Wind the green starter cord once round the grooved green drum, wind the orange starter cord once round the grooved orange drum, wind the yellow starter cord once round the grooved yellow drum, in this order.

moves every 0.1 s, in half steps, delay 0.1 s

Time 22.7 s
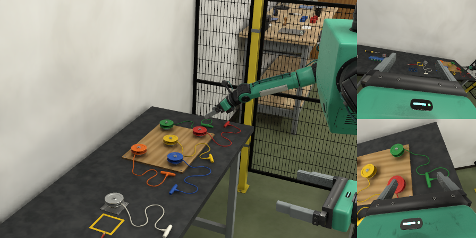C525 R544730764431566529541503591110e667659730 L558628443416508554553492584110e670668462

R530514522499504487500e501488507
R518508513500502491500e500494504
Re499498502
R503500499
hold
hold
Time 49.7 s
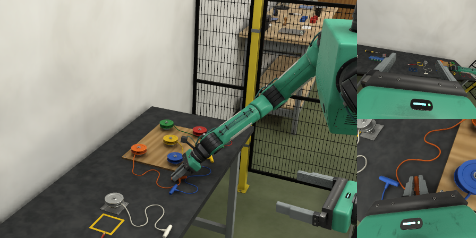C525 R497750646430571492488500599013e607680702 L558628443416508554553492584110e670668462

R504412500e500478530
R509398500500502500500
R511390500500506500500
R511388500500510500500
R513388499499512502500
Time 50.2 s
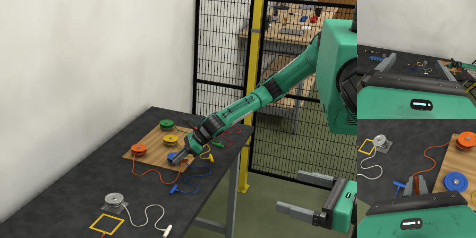C525 R498727646429570493491500600013e607674710 L558628443416508554553492584110e670669462

R515388500501512503500
R521388503501514503500e490484509
R523388503501516503500e489486506
R526390505499516502500e483484503
R527392508499516502500e479482504
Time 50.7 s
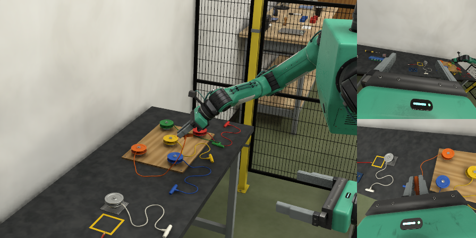C525 R503697646428569502503500600013e604668714 L558628443416508554553492584110e670668462

R530392511501514503500e476480505
R532392517501514503500
R536396527501512503500
R539402539499510502500
R538416561500508500500
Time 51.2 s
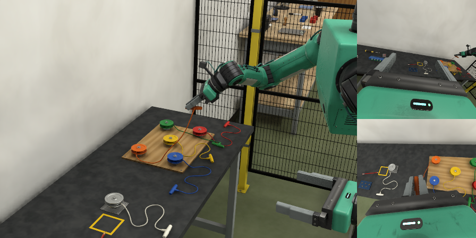C525 R512665650427567512516500599013e599660718 L558628443416508554553492584110e670669462

R538434581500508500500
R537460598500514500500
R537482609500520500500e570468553
R535496612500526500500
R533502613500528500500
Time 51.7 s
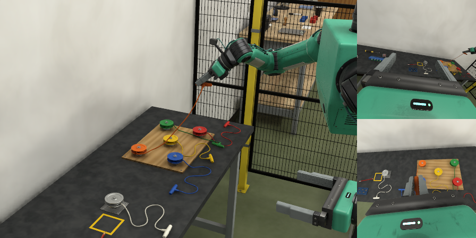C525 R522653675429567521529500596013e615649733 L558628443416508554553492584110e670668462

R534508611502526501500
R534516611502526501500
R534524610500528500500
R535528608500526500500
R533534607500524500500
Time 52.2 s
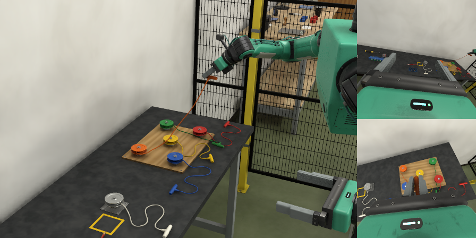C525 R531658705437567539552500585013e637636744 L558628443416508554553492584110e670668462

R532538604500524500500
R529542601500524500500
R528548600502522501500
R525554597502520501500
R521556595500518500500
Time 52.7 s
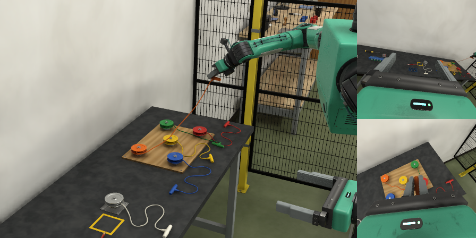C525 R539670733446566552569500572013e650622748 L558628443416508554553492584110e670668462

R515558594500516500500
R509560594502516501500
R499560591502514501500
R487558588502510501500
R469550589502508501500
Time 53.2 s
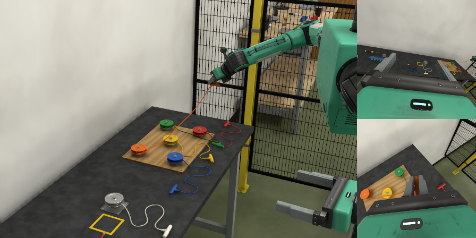C525 R540686759454566559579500562013e651624747 L558628443416508554553492584110e670668462

R453540586502506501500
R434526578503502503500
R423514571
R412504564505498504500
R404498558508496506500
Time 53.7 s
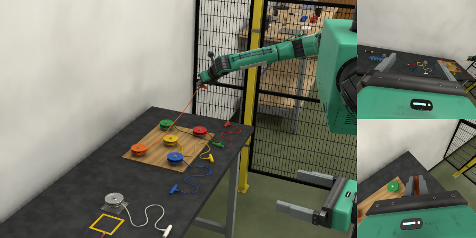C525 R526695780455565562581500559013e641638743 L558628443416508554553492584110e670668462

R398496551509494509500
R397496544511494509500
R394494536511494509500
R391488528509492509500
R390472510508490506500
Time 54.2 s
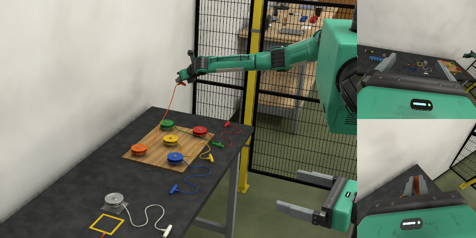C525 R497696795448556564578500563013e610649731 L558628443416508554553492584110e670668462

R394456492508490506500
R404440470506490505500
R416430454503490503500
R425428438501488503500
R434436427501486503500
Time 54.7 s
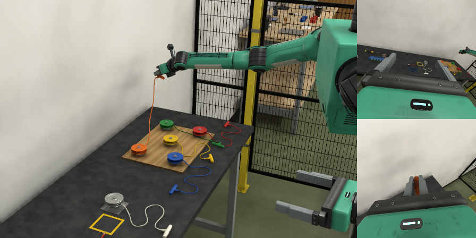C525 R471683790441551562572500569013e589643722 L558628443416508554553492584110e670668462

R438444418501486503500
R442452415500486500500
R444454409500486500500
R449454407500486500500
R452452406500486500500
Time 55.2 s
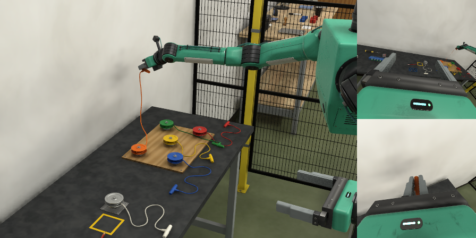C525 R454670767433551554562500578013e581640717 L558628443416508554553492584110e670669462

R454452407498486499500
R455456405498486499500
R457462404500486500500
R458472407500486500500
R464480418499488502500
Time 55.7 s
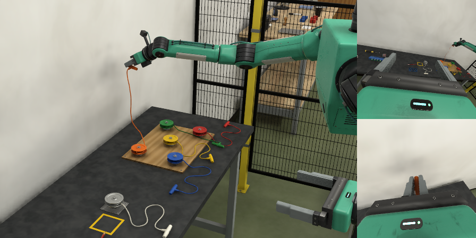C525 R442660744427551545553500585013e575638711 L558628443416508554553492584110e670669462

R482490452
R496494485
R504496502
hold
hold
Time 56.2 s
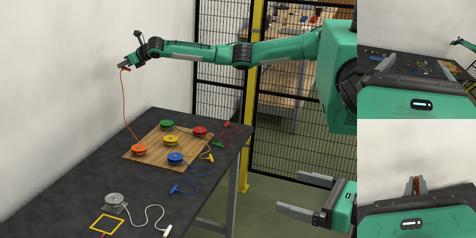C525 R436657732424551541548500588013e571637707 L558628443416508554553492584110e670669462

hold
R488498464500494500500
R472498426500490500500
R464504403502488501500e468506449
R465512397502486501500e470510445
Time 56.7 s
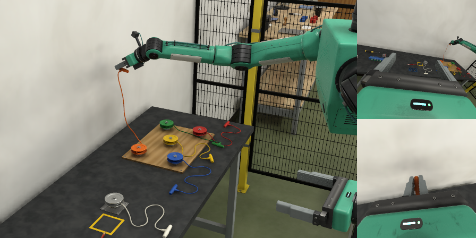C525 R432657722422551538544500590013e567637701 L558628443416508554553492584110e670668462

R468522396500486500500
R473526398500486500500
R478532398499486502500
R481538400499486502500
R483542400500486500500
